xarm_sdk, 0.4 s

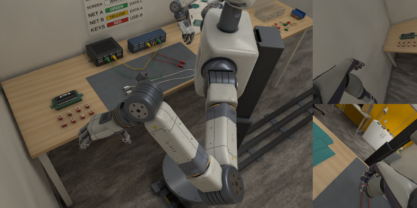R 157 -526 127, 0 0 -100, -74 68 0, 11, tips 15 34 125, 24 60 125, 7 59 125, -10 40 66, -21 39 60. L 396 483 478, 0 0 -100, -100 0 0, 96, tips 15 12 123, 21 -106 124, 4 -106 125, -13 -107 122, -28 -104 102. Base. Camera 244 875 1097, 4 -66 -75, -99 -10 4
right.set_servo_cartesian([156.7, -525.6, 127.2, 179.9, 0.0, -132.6])
right.set_gripper_position(93)
right.move_thumb(15.2, 34.0, 124.8)
right.move_index(23.8, 59.6, 125.4)
right.move_middle(6.5, 59.5, 125.1)
right.move_ring(-9.8, 39.8, 66.0)
right.move_little(-21.5, 39.0, 59.5)
left.set_servo_cartesian([396.3, 482.9, 478.2, 180.0, 0.0, -90.1])
left.set_gripper_position(850)
left.move_thumb(15.0, 12.0, 123.1)
left.move_index(21.1, -105.7, 124.2)
left.move_middle(4.0, -106.2, 125.3)
left.move_ring(-12.6, -106.9, 121.5)
left.move_little(-28.1, -104.4, 102.2)
base.move(0.0, 0.0, 0.0)

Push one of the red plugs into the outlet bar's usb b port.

right.set_servo_cartesian([164.6, -499.6, 115.9, 180.0, 0.1, -103.3])
right.set_gripper_position(94)
right.move_thumb(15.3, 33.9, 124.8)
right.move_index(23.8, 59.6, 125.3)
right.move_ring(-9.8, 39.8, 65.8)
right.move_little(-21.3, 39.1, 59.6)
left.set_servo_cartesian([396.5, 482.9, 478.3, 180.0, 0.0, -90.0])
base.move(0.1, 0.1, 0.0)
